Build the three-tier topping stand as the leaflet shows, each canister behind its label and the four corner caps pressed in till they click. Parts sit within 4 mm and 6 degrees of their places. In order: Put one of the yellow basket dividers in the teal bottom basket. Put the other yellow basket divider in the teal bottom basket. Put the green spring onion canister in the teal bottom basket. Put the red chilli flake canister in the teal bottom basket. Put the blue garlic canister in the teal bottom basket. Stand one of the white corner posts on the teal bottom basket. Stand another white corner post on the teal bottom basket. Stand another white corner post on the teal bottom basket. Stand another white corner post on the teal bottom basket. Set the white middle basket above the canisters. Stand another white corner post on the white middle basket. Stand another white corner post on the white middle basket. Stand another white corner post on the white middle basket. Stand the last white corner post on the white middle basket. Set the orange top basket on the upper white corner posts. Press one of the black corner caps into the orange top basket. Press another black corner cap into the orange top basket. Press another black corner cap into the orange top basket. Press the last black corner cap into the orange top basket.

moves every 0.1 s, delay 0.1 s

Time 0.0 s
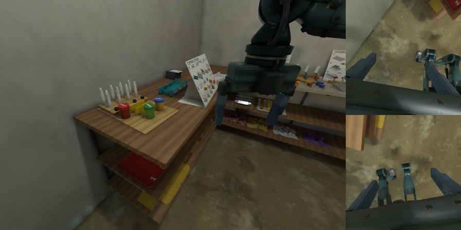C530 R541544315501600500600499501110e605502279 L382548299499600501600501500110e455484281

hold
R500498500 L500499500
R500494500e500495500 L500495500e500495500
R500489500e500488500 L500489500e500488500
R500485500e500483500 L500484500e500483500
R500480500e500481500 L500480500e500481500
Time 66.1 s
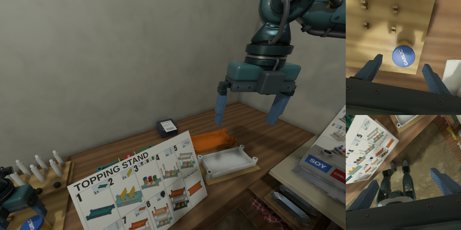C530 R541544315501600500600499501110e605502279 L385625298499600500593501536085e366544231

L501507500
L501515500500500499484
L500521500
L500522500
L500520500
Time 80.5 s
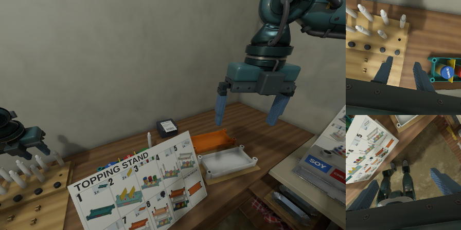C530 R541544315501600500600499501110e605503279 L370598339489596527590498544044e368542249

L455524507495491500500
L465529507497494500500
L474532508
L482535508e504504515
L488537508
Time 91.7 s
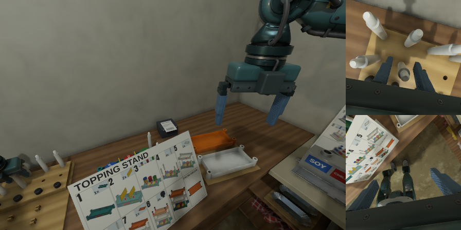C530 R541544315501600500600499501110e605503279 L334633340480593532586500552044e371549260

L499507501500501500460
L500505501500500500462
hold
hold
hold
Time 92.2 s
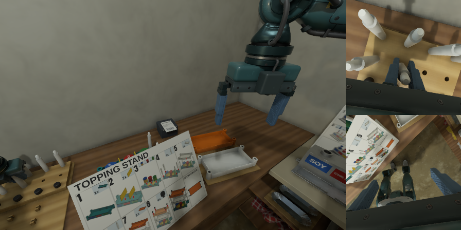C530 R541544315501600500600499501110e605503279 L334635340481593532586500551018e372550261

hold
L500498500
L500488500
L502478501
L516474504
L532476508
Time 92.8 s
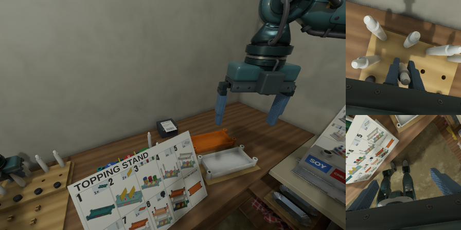C530 R541544315501600500600499501110e605503279 L335629341480593533586500551018e370547258

L544483510
L550491511e500493503
L551495512e502493509
L552495512e504495512
L552495512e506497515
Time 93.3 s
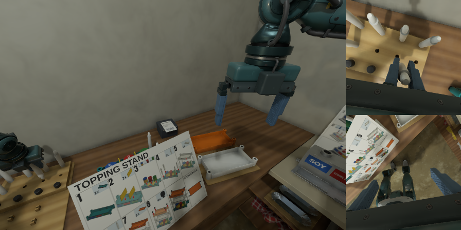C530 R541544315501600500600499501110e605503279 L360622347481593532586500551018e371544259

L552495512e507497518
L552495512e510496521
L551495512
L551494512
L552495511
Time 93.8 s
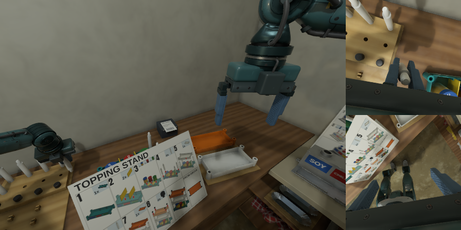C530 R541544315501600500600499501110e605503279 L389619354481593532586500551018e376542271

L549497511
L544500511e519496526
L529509507e515501520
L514515503e508506510
L504512500e503506504
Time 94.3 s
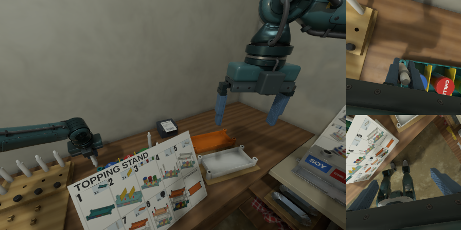C530 R541544315501600500600499501110e605503279 L410621359481593532586500551018e384543282

Le501501501
L500500500
hold
hold
L498502502
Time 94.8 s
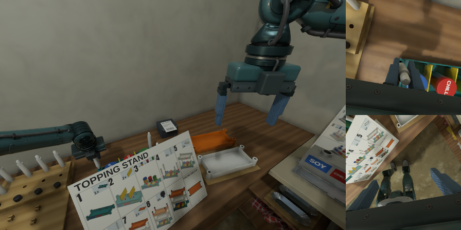C530 R541544315501600500600499501110e605503279 L411623359481593532586500551018e384543282

L497505504
L498507503
L499509501
L500510500
L500511500
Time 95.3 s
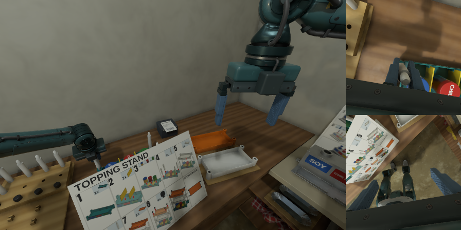C530 R541544315501600500600499501110e605503279 L410627360481593532586500551018e385545283

L500507500
hold
hold
L500503500
L500505500500500500511
L500504500
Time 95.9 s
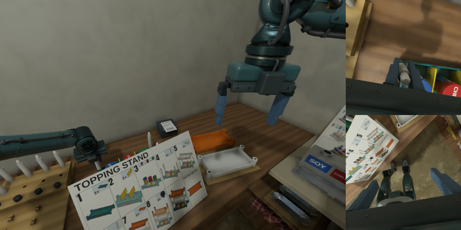C530 R541544315501600500600499501110e605503279 L410629360481593532586500551018e386546284

hold
hold
L500498500500500500515
L502488497
L504476494
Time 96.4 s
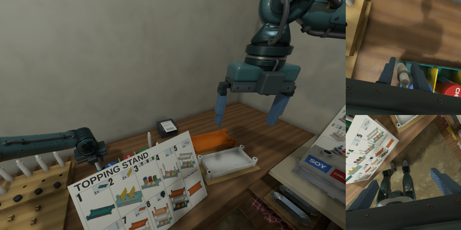C530 R541544315501600500600499501110e605503279 L410629359481593532586500551042e385546283

L505462489
L505454483e487480483
L501455474e484481477
L496462465500500501500e480488469
L489474456501499501500e477495460
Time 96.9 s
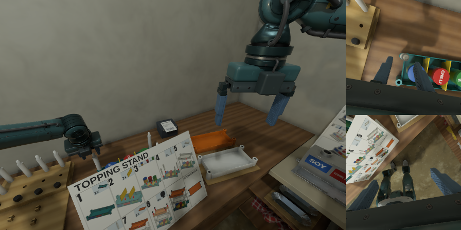C530 R541544315500600500600500501110e605502279 L412608350481593532586500551044e377537272

L484487451502499501500
L481498449502500502500
L479504449502500502500
L478506449502500501500
L477506450502500501500
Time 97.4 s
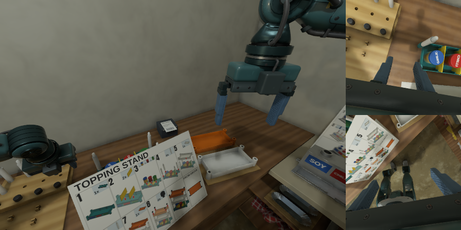C530 R541544315500600499600500501110e605503279 L402603323478591536586500551044e366543242

L472507454502500502500
L467507458502500502500e507520430
L460508465502499502500
L454508475503499501500
L449509487503500502500
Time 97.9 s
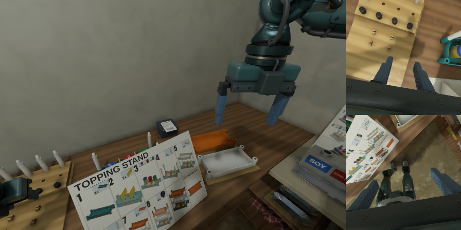C530 R541544315500600500600500501110e605503279 L384607300475588541586500551044e371552206

L447508499503500502500e508503479
L447507510502500502500e501503498
L448506518502500502500e496502511
L450506524502500502500
L452506528503500501500
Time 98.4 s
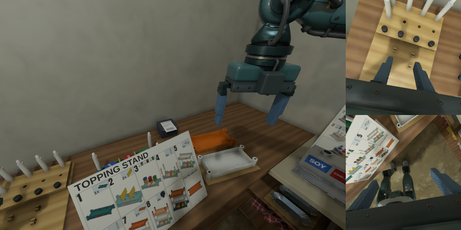C530 R541544315501600500600499501110e605503279 L355612303473585545586500551044e371553206

L454507530503500501500
L455509530502499502500
L461513529502499502500
L467517527502500501500
L472521525
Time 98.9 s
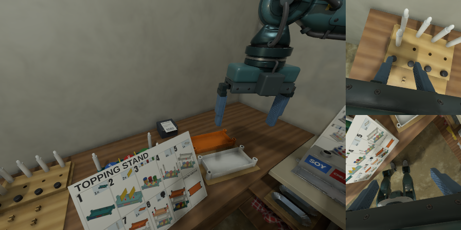C530 R541545315501600500600499501110e605503279 L331617319471582549586500552044e366548225

L477524524
L482527523e502498547
Re500502500 L485529522e505507544
L489527518
L494525513
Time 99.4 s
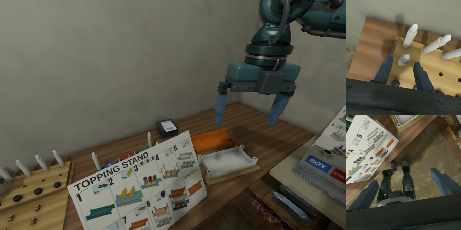C530 R541544315500600500600500501110e605503279 L320628330470582550586500551044e367546244

L497514509
hold
hold
hold
L500503502500500500487
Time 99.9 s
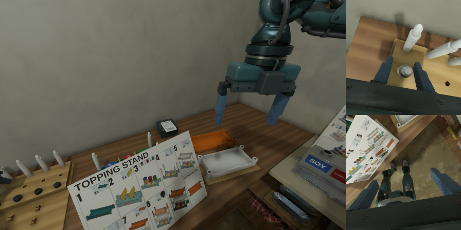C530 R541544315501600500600499501110e605503279 L318635334470582549586500552044e369550253

L499505503
L499504502499500500460
L500502500499500500465
hold
hold
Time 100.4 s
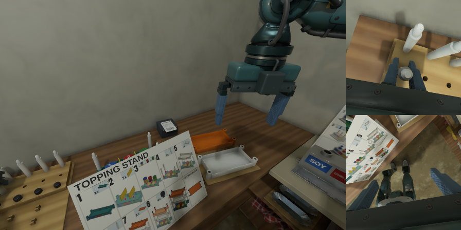C530 R541544315501600500600499501110e605503279 L318636334470582549586501552018e369551254

hold
hold
L499493500
L499482500
L506471501
L516464501500501500500
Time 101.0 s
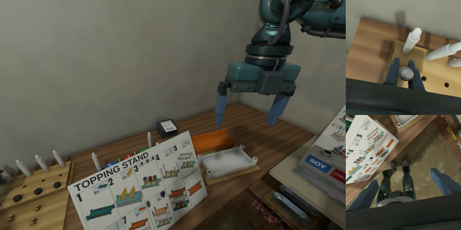C530 R541544315501600500600499501110e605503279 L318631334470582549586501552018e368548250

L526468502500505500500
L535482502500511500500
L543494503500515499500
L550499504500516499500
L554499504501516500500
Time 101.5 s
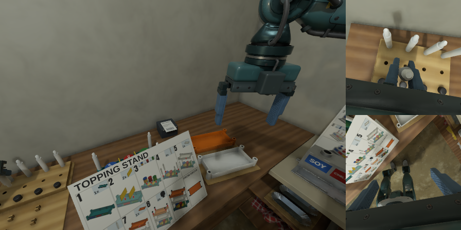C530 R541544315501600500600499501110e605503279 L336620336479582553593500536018e366545239

L556499503500516500500
L556498503500516499500
L555499503500515499500
L556499503500515500500
L556499503500516500500
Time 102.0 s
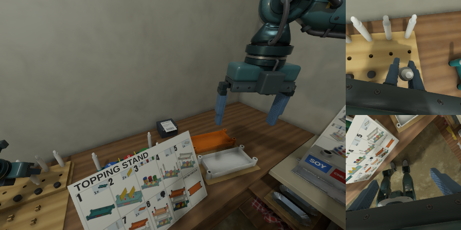C530 R541544315501600500600499501110e605503279 L367619338495582557600500508018e366545237

L555499503500516499500
L555499503500515499500
Re500500500 L556499503500515500500e502497517
L555499502500515500500
L555497503500516500500
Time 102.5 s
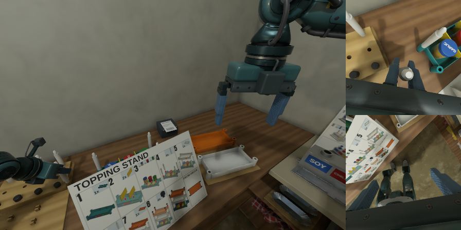C530 R541544315501600500600499501110e605503279 L397619340512582556598500478018e367545245

L555500501499516500500
L551500502500515499500
L544502501500513499500
L532507501500509500500
L517514501500504500500
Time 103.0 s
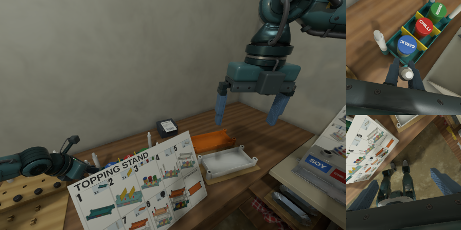C530 R541544315501600500600499501110e605503279 L424619341527582551588500453018e370545257

L507515500
hold
L500501500
hold
hold
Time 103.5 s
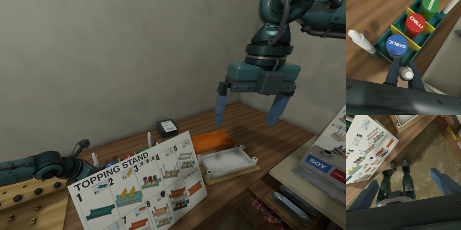C530 R541544315501600500600499501110e605503279 L427624341528582550588500452018e371546260

L499503501
L499505501499500500500
L499507501e502497506
L500509500e502499505
L500510500
L500512501
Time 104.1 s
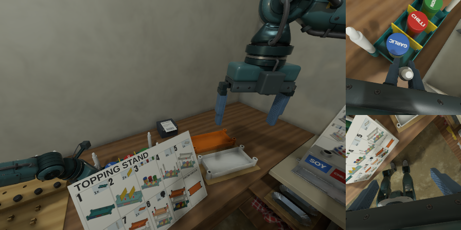C530 R541544315500600500600500501110e605503279 L427627341528583549588499452018e372546262

L500507501
hold
hold
L500503501
L500505501501500500511
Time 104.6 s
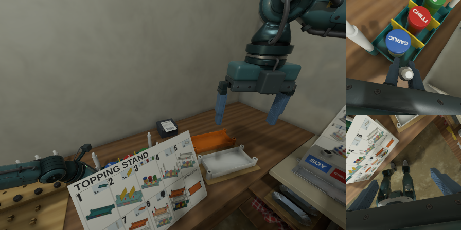C530 R541544315501600500600499501110e605503279 L427630341528583549588499452018e372547263

L500504501
hold
hold
L500498499500500500515
L497490494
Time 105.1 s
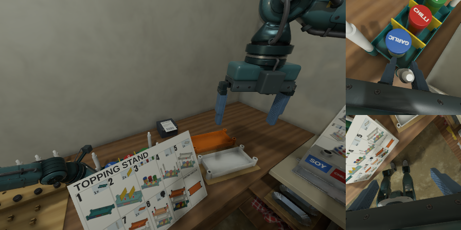C530 R541544315501600500600499501110e605503279 L427631341528582550588500452038e372547263

L493479488
L490466483
L489456481500500500471
L491450484
L494447490
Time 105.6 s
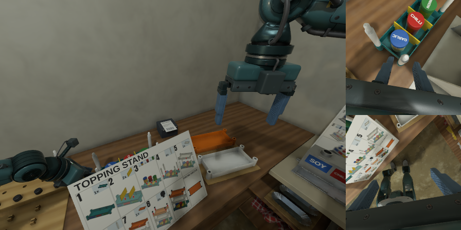C530 R541544315501600500600499501110e605503279 L422611333527582550588500452032e367544246

L498447496
L500447500
L502446503
L503445506
L504446507
